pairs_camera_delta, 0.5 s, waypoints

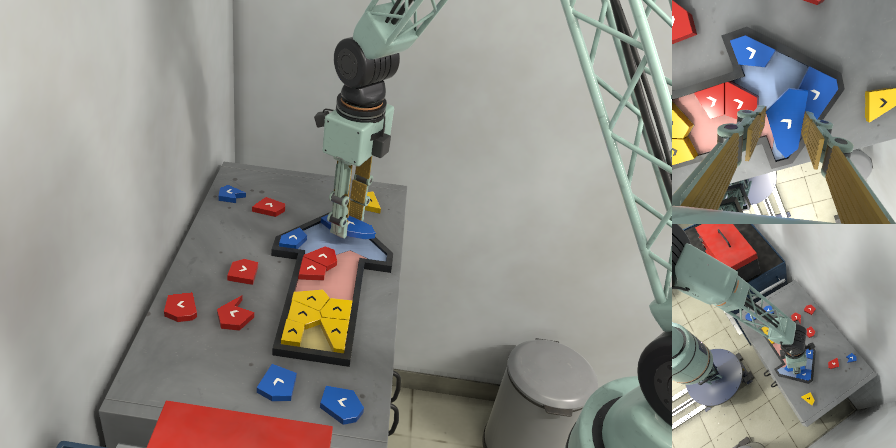R 25 -14 1359, -8 79 60, 53 -48 70, 54. Base. Camera 886, 8 -80 -60

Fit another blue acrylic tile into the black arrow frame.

position x=+38 y=+18 z=+0 rotation rx=-2.1 ry=+19.0 rz=+13.0 grip=-8 | base forward=+0 left=+0 turn_left=+0.0
